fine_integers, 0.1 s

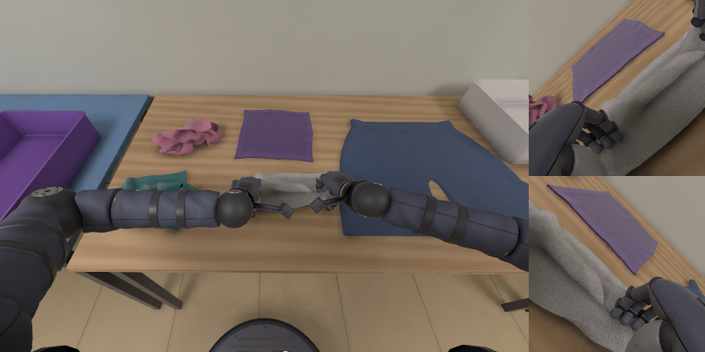R 498 -175 818, 12 2 -99, 98 18 12, 44, tips 15 18 124, 21 76 125, 4 76 125, -13 77 122, -27 79 109. L 478 29 820, 12 -1 -99, -99 12 -12, 46, tips 15 -16 124, 21 -77 125, 4 -77 125, -13 -78 122, -28 -80 109. Base. Head 0 52. Camera 124 0 1393, 62 0 -78, 0 -100 0
49792,-17517,81840,19512,23551,1405,4356,1484,1757,12436,2111,7616,12539,411,7610,12521,-1265,7691,12169,-2736,7851,10900,47827,2876,82011,-20293,22863,-1302,4589,1512,-1647,12400,2082,-7741,12540,394,-7732,12518,-1267,-7846,12192,-2775,-8006,10925,0,0,0,-11,9018

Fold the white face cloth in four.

49808,-17526,81433,19524,23560,1369,4420,1512,1770,12460,2126,7713,12569,408,7599,12538,-1268,7675,12166,-2730,7837,10901,47936,2871,81799,-20297,22871,-1289,4595,1525,-1613,12404,2079,-7696,12469,398,-7725,12522,-1272,-7870,12188,-2770,-7990,10926,1,0,0,-28,9008
